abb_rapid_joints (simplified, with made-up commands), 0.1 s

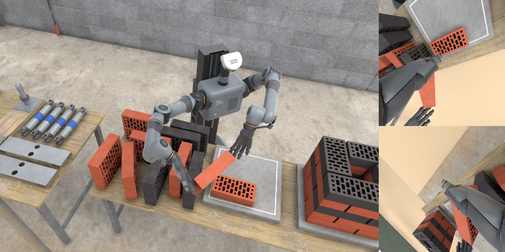R joints 88 92 -83 49 -27 79 -83, 648 -471 466, 61 79 1, 17 -11 -98, 27, tips 58 103 74, 33 139 101, 6 153 101, -22 147 93. L joints 141 23 -125 62 -12 50 14, 614 -209 432, 77 -54 -35, 45 7 89, 28, tips 58 -103 74, 33 -143 97, 6 -153 101, -22 -148 93. Torso joints 430. Base. Camera 1195 -827 1455, -61 32 -72, 42 91 5
T_ROB_R: MoveAbsJ [87.7,91.9,-83.1,48.9,-27.4,78.6,-82.7], v10, fine, tool0;
T_ROB_R: g_MoveTo 26.9;
T_ROB_R: Set_thumb [58.1,103.0,73.6];
T_ROB_R: Set_index [32.9,139.3,100.8];
T_ROB_R: Set_middle [5.6,153.5,101.0];
T_ROB_R: Set_ring [-22.2,147.1,93.4];
T_ROB_L: MoveAbsJ [140.7,23.5,-125.3,61.6,-12.3,49.8,14.2], v10, fine, tool0;
T_ROB_L: g_MoveTo 28.2;
T_ROB_L: Set_thumb [57.9,-103.1,74.2];
T_ROB_L: Set_index [33.3,-142.8,96.7];
T_ROB_L: Set_middle [5.6,-152.9,101.4];
T_ROB_L: Set_ring [-22.3,-147.5,92.7];
Set_torso [430.4];
Set_base [0.0,0.0,0.0];

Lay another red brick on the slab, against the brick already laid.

T_ROB_R: MoveAbsJ [87.2,92.8,-82.3,52.4,-23.7,78.1,-76.9], v150, fine, tool0;
T_ROB_R: g_MoveTo 27.1;
T_ROB_R: Set_thumb [58.2,102.9,73.6];
T_ROB_R: Set_index [32.9,142.7,96.5];
T_ROB_R: Set_ring [-19.2,115.4,118.4];
T_ROB_L: MoveAbsJ [142.0,23.4,-125.8,63.0,-11.0,44.2,20.6], v150, fine, tool0;
T_ROB_L: g_MoveTo 28.1;
T_ROB_L: Set_thumb [58.3,-102.9,73.6];
T_ROB_L: Set_index [33.0,-142.4,96.7];
T_ROB_L: Set_middle [5.6,-153.4,100.8];
T_ROB_L: Set_ring [-18.3,-116.4,118.1];
